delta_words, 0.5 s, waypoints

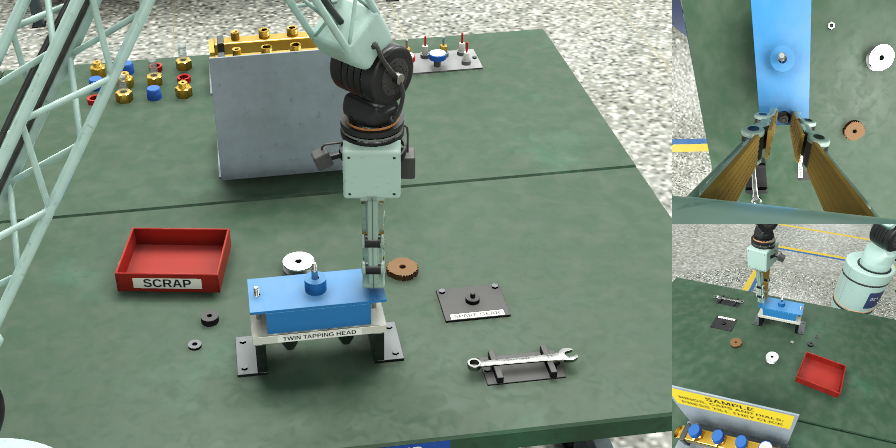R 29 982 1310, 0 100 0, 5 0 100, 23. Base. Camera 1137, -2 57 82, 100 3 0

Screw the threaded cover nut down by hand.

R right 0 tipaway 0 close 23 B500500500
